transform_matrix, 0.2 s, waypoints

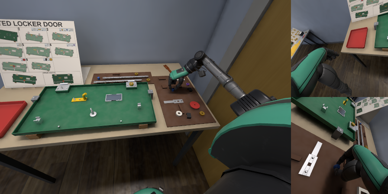R 500 -480 36, 0 0 -100, 52 85 0, 3, tips 15 34 124, 16 59 125, 7 44 66, -10 41 58, -21 40 52. L 399 399 260, 1 -1 -100, -94 -34 -1, 96, tips 15 12 123, 21 -106 124, 4 -106 125, -13 -107 122, -28 -104 102. Base. Head -30 40. Camera 118 -42 497, 60 -38 -70, -49 -87 5
right matrix: -0.851 0.525 0.003 0.500 0.525 0.851 -0.003 -0.480 -0.004 -0.001 -1.000 0.036; gripper: 0.003; thumb: 0.015 0.034 0.124; index: 0.016 0.059 0.125; middle: 0.007 0.044 0.066; ring: -0.010 0.041 0.058; little: -0.021 0.040 0.052
left matrix: 0.343 -0.939 0.008 0.399 -0.939 -0.343 -0.005 0.399 0.008 -0.006 -1.000 0.260; gripper: 0.096; thumb: 0.015 0.012 0.123; index: 0.021 -0.106 0.124; middle: 0.004 -0.106 0.125; ring: -0.013 -0.107 0.122; little: -0.028 -0.104 0.102
base: 0.000 0.000 0.000
head: -0.518 0.692

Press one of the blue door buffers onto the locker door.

right matrix: -0.860 0.510 0.003 0.500 0.510 0.860 -0.003 -0.479 -0.004 -0.001 -1.000 0.078; gripper: 0.000; thumb: 0.017 0.055 0.116; index: 0.019 0.038 0.117; middle: 0.007 0.044 0.063; ring: -0.011 0.042 0.056; little: -0.021 0.041 0.052
left matrix: 0.343 -0.939 0.008 0.399 -0.939 -0.343 -0.006 0.399 0.008 -0.006 -1.000 0.260
base: 0.000 0.000 -0.001
head: -0.517 0.691
